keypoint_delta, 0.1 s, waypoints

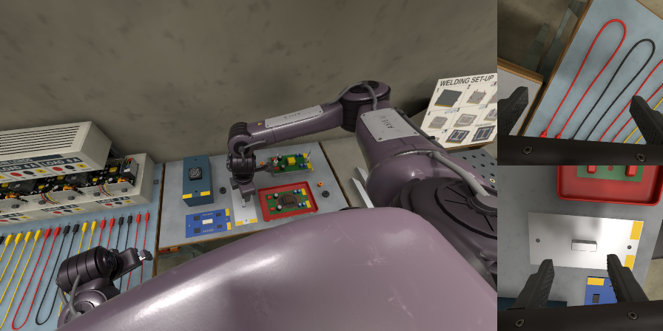R -15 643 284, 0 100 0, 33 0 -94, 57. L -354 615 24, -18 98 3, -83 -13 -55, 110. Base. Camera 747, 0 85 53, 100 0 0

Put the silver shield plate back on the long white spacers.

R494532492512500503488500497 L501500500 B499500500
